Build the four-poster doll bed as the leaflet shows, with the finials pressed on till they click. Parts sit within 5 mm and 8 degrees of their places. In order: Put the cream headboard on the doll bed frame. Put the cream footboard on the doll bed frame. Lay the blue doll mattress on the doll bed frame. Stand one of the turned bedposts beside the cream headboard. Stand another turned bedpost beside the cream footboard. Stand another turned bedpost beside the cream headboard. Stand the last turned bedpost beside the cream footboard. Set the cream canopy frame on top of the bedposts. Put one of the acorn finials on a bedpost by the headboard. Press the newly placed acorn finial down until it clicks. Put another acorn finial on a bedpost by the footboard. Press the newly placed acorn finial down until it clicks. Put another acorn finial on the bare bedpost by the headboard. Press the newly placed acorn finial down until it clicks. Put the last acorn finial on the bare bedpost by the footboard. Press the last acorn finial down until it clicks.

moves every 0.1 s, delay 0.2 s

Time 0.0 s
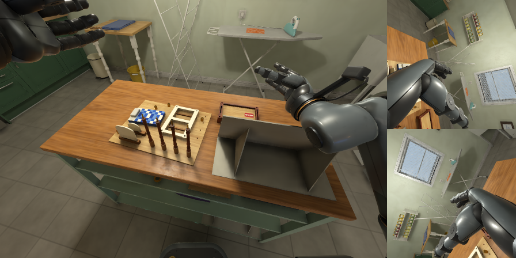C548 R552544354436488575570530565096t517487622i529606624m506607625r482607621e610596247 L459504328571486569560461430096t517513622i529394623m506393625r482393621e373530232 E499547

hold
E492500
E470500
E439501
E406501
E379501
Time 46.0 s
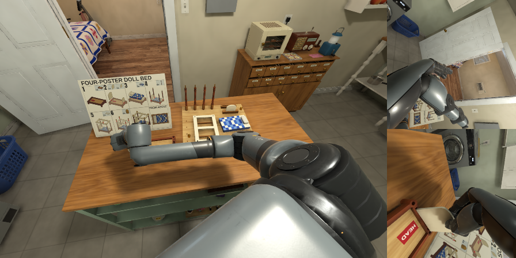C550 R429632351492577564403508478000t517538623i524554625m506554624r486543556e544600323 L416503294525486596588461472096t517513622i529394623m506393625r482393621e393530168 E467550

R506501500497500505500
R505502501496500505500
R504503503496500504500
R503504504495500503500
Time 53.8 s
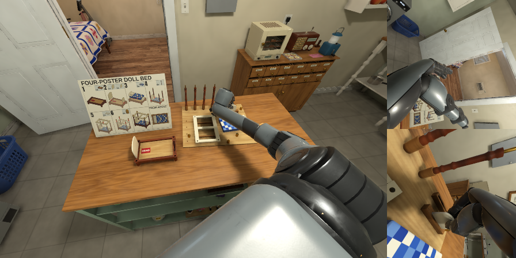C550 R559645426557582508492496600000t516538623i524553625m506553624r487541560e573594318 L416503294525486596588461472096t517513622i529394623m506393625r482393621e393530168 E467550

R482473484500493499500
R470475473499487498500i499485493r500501499e519495490
R462481465498481498500
R458487462497476498500
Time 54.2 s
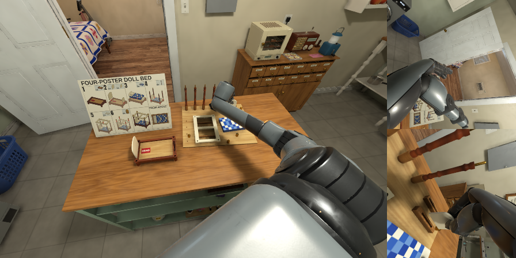C550 R553632421557581513484495599000t516538623i524553625m506553624r487542557e580592315 L416503294525486596588461472096t517513622i529394623m506393625r482393621e393530168 E467550

R457492461498474497500
R458495462498474497500
R458496462498474497500
R458497462499474497500
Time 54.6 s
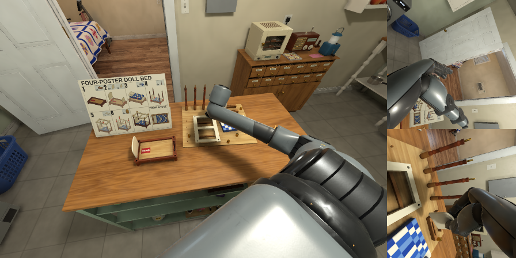C550 R534626406552579531450499586000t516538623i524553625m506553624r486543556e588590309 L416503294525486596588461472096t517513622i529394623m506393625r482393621e393530168 E467550

R457497461499474497500e510491497
R457497461499474497500e508490501
R458497462500474497500e505492502
R459498462500473497500e503492504
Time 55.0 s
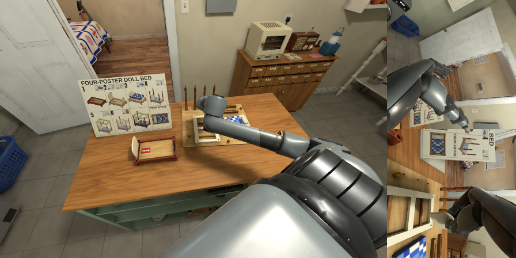C550 R515624390540577549420503560000t516538623i524553625m506553624r486543556e592587307 L416503294525486596588461472096t517513622i529394623m506393625r482393621e393530168 E467550

R458499463500473498500e500493506
R458500463501474498500
R459504463501474498500
R460509464501474498500
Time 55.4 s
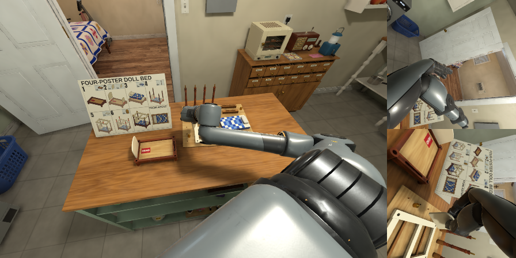C550 R496623375521575562403507525000t516538623i524553625m506553624r486543556e592585310 L416503294525486596588461472096t517513622i529394623m506393625r482393621e393530168 E467550

R463518468501478498500
R467526472501482499500
R479528482500489500500
R490524492
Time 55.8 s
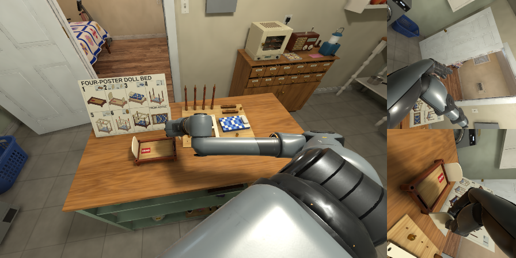C550 R479629360502573568401511491000t516538623i524553625m506553624r486543556e587588313 L416503294525486596588461472096t517513622i529394623m506393625r482393621e393530168 E467550

R497514497500499500500i499485493m500490495
R500505499
hold
R500500500
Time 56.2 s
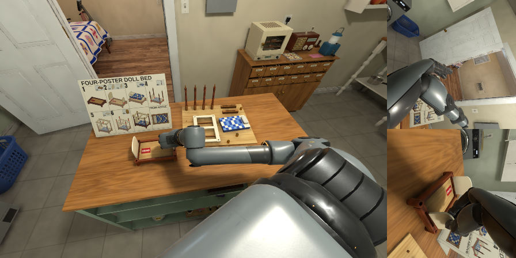C550 R474637357497573568402511484000t516538623i524553625m506553624r486543556e585592311 L416503294525486596588461472096t517513622i529394623m506393625r482393621e393530168 E467550

hold
R501500501500499501500
R502501502500499502500
R503502502499499502500
R502502501499499502500
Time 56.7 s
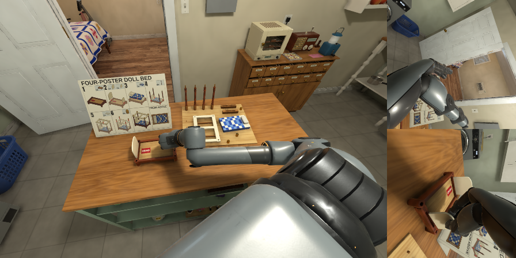C550 R475638357496573568402511483000t516538623i524553625m506554624r486543556e586591311 L416503294525486596588461472096t517513622i529394623m506393625r482393621e393530168 E467550

R501503501
R500503501
R499502500
R498501499
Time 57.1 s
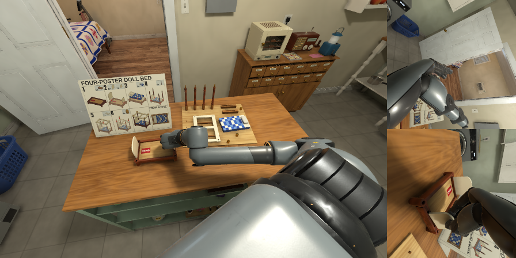C550 R475639358494574567402508482000t516538623i524553625m506554624r486543556e587591310 L416503294525486596588461472096t517513622i529394623m506393625r482393621e393530168 E467550

R497501499
hold
R499501500500500502500
R501502499500500503500
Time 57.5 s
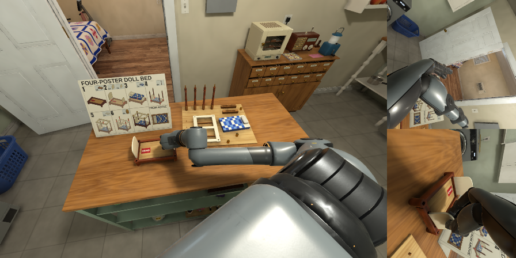C550 R474639358494574567402508482000t516538623i524553625m506554624r486543556e586592310 L416503294525486596588461472096t517513622i529394623m506393625r482393621e393530168 E467550

R504501498499500504500
R505500498498500505500
R504501499496500505500
R504502500495500505500
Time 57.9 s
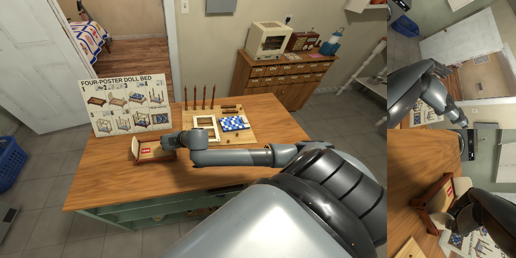C550 R475640357491574567402504482000t516538623i524553625m506554624r486543556e587592308 L416503294525486596588461472096t517513622i529394623m506393625r482393621e393530168 E467550

R503503502494500504500
R502504503493500503500
R501504504494500501500
R501504503495500500500
